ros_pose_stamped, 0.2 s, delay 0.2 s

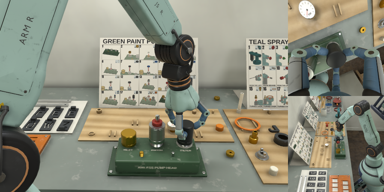R 285 -352 93, 4 -20 -98, -77 -63 9, 40, tips 0 -30 132, 23 14 133, -23 14 132. Base. Camera -301 -240 501, 89 2 -45, 2 -100 0
pose: {position: {x: 0.2849, y: -0.3524, z: 0.0930}, orientation: {x: 0.900, y: -0.425, z: 0.061, w: 0.081}}
gripper: {position: 0.0398}
thumb: {thumb_x: 0.0000, thumb_y: -0.0297, thumb_z: 0.1325}
index: {index_x: 0.0228, index_y: 0.0137, index_z: 0.1328}
middle: {middle_x: -0.0235, middle_y: 0.0143, middle_z: 0.1324}
base: {forward: 0.0000, left: 0.0000, turn_left: 0.000}

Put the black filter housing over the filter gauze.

pose: {position: {x: 0.2849, y: -0.3523, z: 0.0940}, orientation: {x: 0.900, y: -0.425, z: 0.055, w: 0.077}}
gripper: {position: 0.0437}
thumb: {thumb_x: 0.0000, thumb_y: -0.0327, thumb_z: 0.1325}
index: {index_x: 0.0251, index_y: 0.0148, index_z: 0.1329}
middle: {middle_x: -0.0266, middle_y: 0.0163, middle_z: 0.1325}
